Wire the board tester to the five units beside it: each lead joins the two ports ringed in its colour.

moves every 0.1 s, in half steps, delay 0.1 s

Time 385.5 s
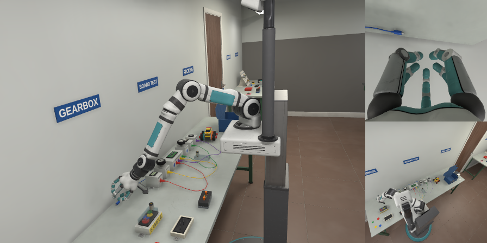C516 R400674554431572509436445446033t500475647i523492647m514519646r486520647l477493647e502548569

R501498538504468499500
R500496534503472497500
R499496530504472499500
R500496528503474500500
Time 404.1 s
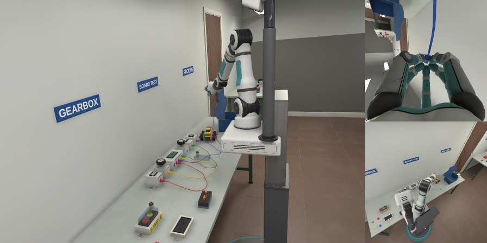C516 R542587740477539589434426516012t500483646i517499645m508511644r493510644l489496644e575495610

R459560453485488497500
R459560453486488496500
R459560453488486495500
R461560452486482496500
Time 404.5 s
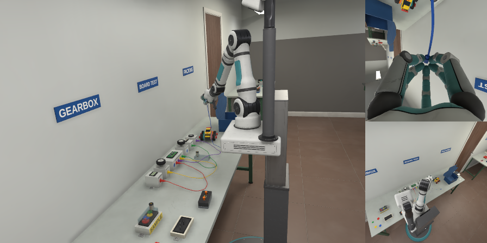C516 R532601730471549582431430517012t500483646i517499645m508511644r493510644l489496644e572496613

R459558453485478494500
R460558455486476493500t500504498i494497498m499499499l501501499
R464554460488476495500
R480532475492484496500t500503499i495497499m500501500l500501500
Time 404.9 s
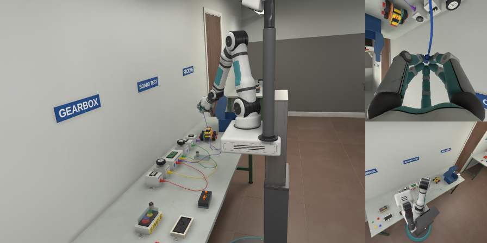C516 R523615719461558571425435512012t500483646i517499645m508510644r493510644l489496644e570497618

Rt500504498i494497498m499499499l501501499
Rt500503498i495497498m500500501l499500500
hold
hold
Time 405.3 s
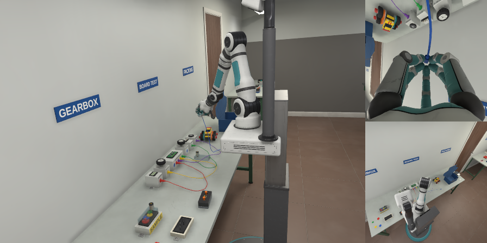C516 R521617717458561568424436510012t500483646i517499645m508511644r493510644l489496644e570497618

R486520483495486497500m500500499l500501500
R470542467492474494500
R465552461491472492500
R465550461491472492500t500503499
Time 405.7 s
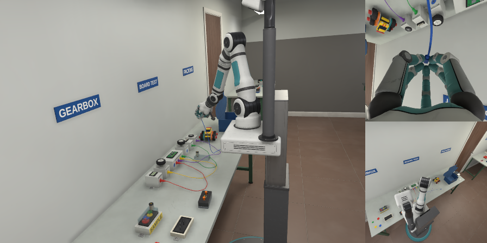C516 R517624712453564560421439503013t500483646i517499645m508511644r493510644l488496644e567499623

R465550461491470492500
R467552460492470494500
R466552458492470494500
R464554460494470492500
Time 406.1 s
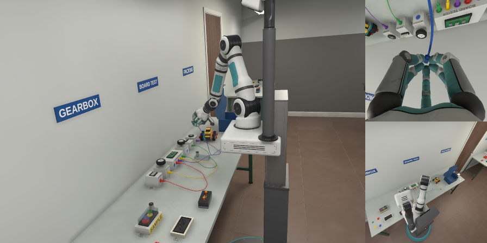C516 R509635703445571544418444489013t500483646i517499645m508511644r493510644l488496644e563503631

R462556457495470494500l501501499
R460558455496472495500l501500500
R459560453496474495500
R459560453497476497500
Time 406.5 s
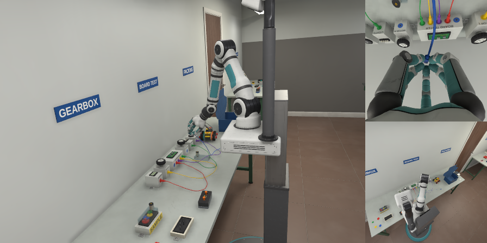C516 R499649693441575529420447473013t500483646i517499645m508511644r493510644l489496644e555509640

R461560452499478498500l500501500
R461560452499482498500
R461560452500488500500
R461558452500490500500
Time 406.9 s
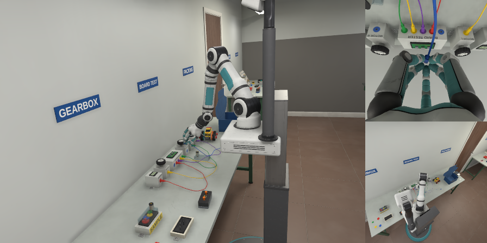C516 R490663682438577519424448462013t500483646i517499645m508511644r493510644l489496644e544519647

R464552457
R471542465500496500500
R480532473
R488522482
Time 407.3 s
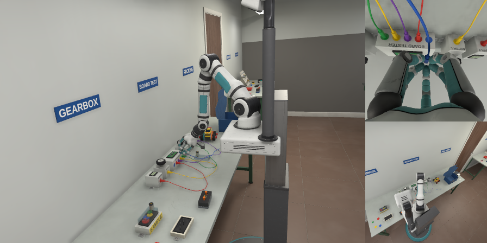C516 R482674674438577516425448458013t500483646i517499645m508511644r493510644l489496644e534527648

R494510489
hold
hold
hold
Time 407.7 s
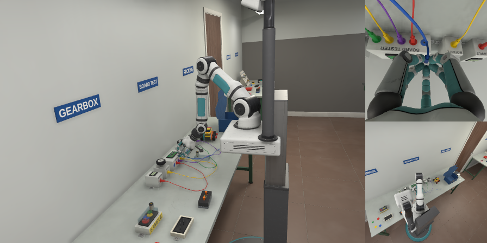C516 R480676672438577516426448458013t500483646i517499645m508511644r493510644l489496644e532528648

R500510500500502500500
R498522501
R497538500500504497500
R494550502499506496500
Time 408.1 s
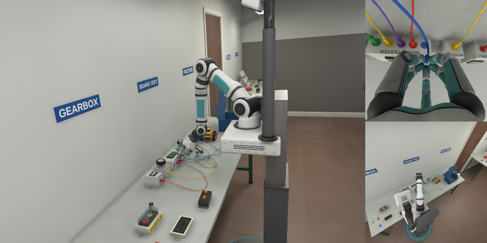C516 R480681672439577517424449459013t500483646i517499645m508511644r493510644l489496644e529532650

R494556502498508494500
R493554504499508496500
R488542505499504498500
R485528507
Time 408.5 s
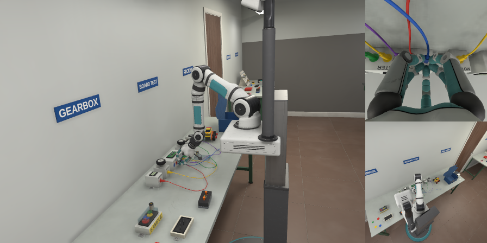C516 R477693673442579519421451464013t500483646i517499645m508511644r493510644l489496644e523542652

R487512506
R488504505
R490500503
R493498504
